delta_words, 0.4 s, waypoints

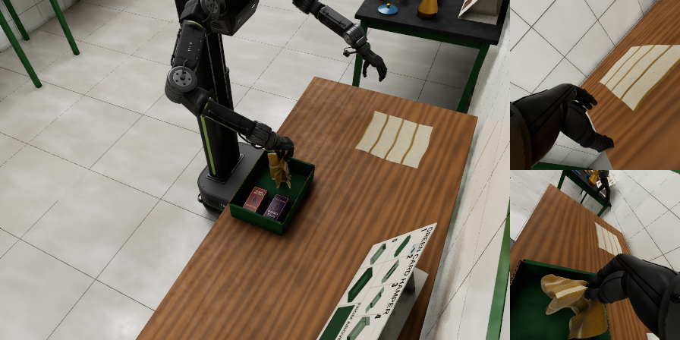R 26 1121 1043, 0 100 0, 86 0 51, 0, tips 13 31 106, 18 42 105, 3 41 106, -11 38 102, -23 40 92. L 439 1142 1509, 11 99 -8, -78 14 61, 62, tips 12 -2 105, 18 -77 105, 3 -77 105, -11 -77 102, -23 -76 91. Base. Camera 2075, -5 75 66, 100 7 0

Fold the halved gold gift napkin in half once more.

R right 2 up 8 away 9 ccw 19t501517494i499493497m501496497r500500500l500500500 L away 1 tipaway 0 open 1t500500500i500500500m500500500r500500500l500500500 B500500500
